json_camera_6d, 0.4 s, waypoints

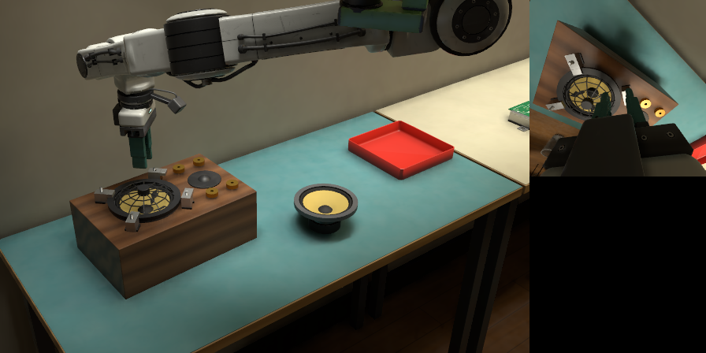R -252 -39 1358, -1 86 52, 11 -51 85, 29. Base. Camera 1650, 0 -86 -51
{"arm": {"position": [-0.252, -0.039, 1.358], "rotation": [-0.994, -0.061, 0.090, 0.109, -0.512, 0.852], "gripper": 0.029}, "base": [0.000, 0.000, 0.000]}

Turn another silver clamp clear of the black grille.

{"arm": {"position": [-0.318, -0.009, 1.314], "rotation": [-0.993, -0.062, 0.101, 0.118, -0.507, 0.854], "gripper": 0.029}, "base": [0.000, 0.000, 0.000]}
